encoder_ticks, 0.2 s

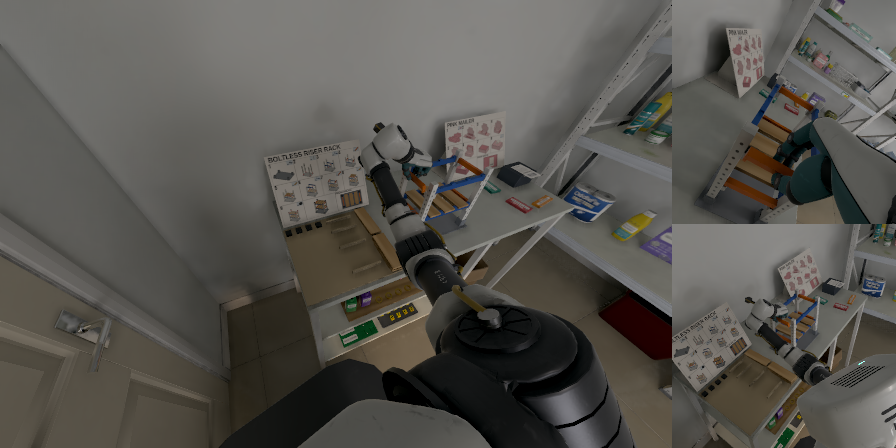R joints 41 33 70 -22 -98 77, 481 -623 277, 9 -22 -97, -19 -96 20, 7, tips 15 35 124, 24 57 125, 6 58 126, -10 43 55, -22 42 50. Torso joints 457. Base. Camera 61 -49 712, 59 -37 -71, -53 -85 0
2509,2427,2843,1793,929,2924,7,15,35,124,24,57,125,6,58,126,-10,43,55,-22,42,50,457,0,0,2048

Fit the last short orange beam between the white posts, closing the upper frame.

2530,2422,2806,1774,923,2943,0,16,52,118,22,49,122,6,49,122,-10,43,56,-22,42,51,457,0,0,2048
